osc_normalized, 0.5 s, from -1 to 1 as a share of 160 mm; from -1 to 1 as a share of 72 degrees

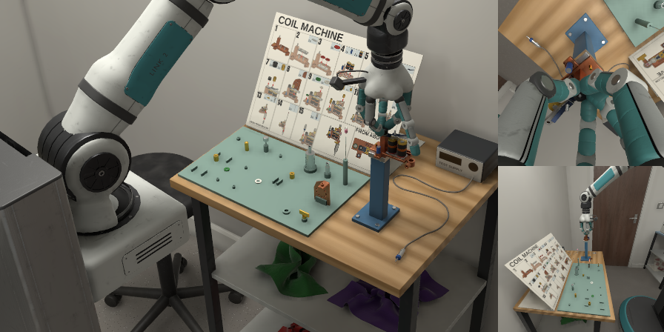R 671 -119 238, 0 0 -100, 100 1 0, 10, tips 0 -13 146, 13 -7 144, 12 6 145, 1 14 144, -99 -32 140. Base. Camera -444 -944 1162, 54 60 -59, 71 -70 -6

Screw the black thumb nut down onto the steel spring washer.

[0.000, -0.002, -0.002, 0.000, 0.000, 0.000, 0.60, 0.000, -0.078, 0.014, 0.587, -0.174, -0.044, 0.019, 0.076, 0.017, -0.081, 0.032, 0.016, -0.074, -0.025, -0.056, 0.000, 0.000, 0.000]
